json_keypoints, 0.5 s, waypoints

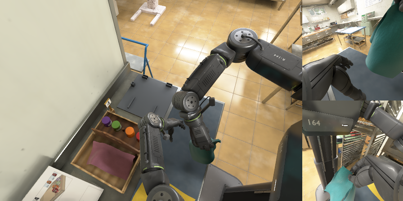R 308 -18 264, -41 -28 -87, -56 83 0, 0, tips 14 39 101, 17 50 105, 3 46 104, -11 43 102, -23 45 92. L 435 -37 124, -43 10 -90, 24 97 -1, 78, tips 12 6 104, 18 -85 105, 3 -85 105, -10 -85 102, -23 -84 88. Base. Camera 391 239 857, 29 -44 -85, -86 -51 -3
{"right": {"points": [357.8, 14.9, 368.2, 313.6, -26.6, 264.1, 302.4, -10.0, 264.2], "thumb": [14.2, 39.5, 100.9], "index": [16.8, 50.2, 105.4], "middle": [3.1, 45.7, 104.3], "ring": [-10.5, 43.4, 102.2], "little": [-23.2, 44.7, 91.9]}, "left": {"points": [486.6, -48.9, 231.6, 446.6, 10.4, 123.6, 423.1, -84.3, 124.3], "thumb": [12.1, 5.5, 104.0], "index": [18.0, -84.7, 105.2], "middle": [3.4, -84.6, 105.2], "ring": [-10.4, -85.1, 102.2], "little": [-23.1, -83.9, 87.9]}, "base": [0.0, 0.0, 0.000]}

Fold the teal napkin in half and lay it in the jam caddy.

{"right": {"points": [340.2, 46.6, 367.1, 306.1, -3.6, 263.1, 291.6, 10.1, 263.1], "thumb": [14.2, 46.9, 97.7], "index": [17.0, 39.8, 102.1], "middle": [3.3, 43.9, 103.5], "ring": [-10.6, 44.0, 102.2], "little": [-23.0, 45.2, 91.9]}, "left": {"points": [469.4, -68.7, 228.7, 442.0, -3.5, 119.5, 404.0, -96.7, 119.8], "thumb": [12.5, 8.9, 103.5], "index": [18.1, -88.0, 104.6], "middle": [3.3, -88.2, 105.2], "ring": [-10.4, -88.2, 102.1], "little": [-23.1, -85.8, 86.5]}, "base": [0.1, -0.1, 0.000]}
